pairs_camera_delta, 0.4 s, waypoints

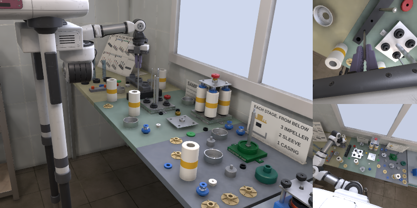R -102 -218 1610, -3 93 37, 98 10 -17, 7. Base. Camera 588, 4 -93 -36

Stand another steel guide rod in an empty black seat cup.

position x=+55 y=-36 z=-34 rotation rx=-0.1 ry=+0.0 rz=+0.0 grip=-1 | base forward=+0 left=+1 turn_left=+0.0
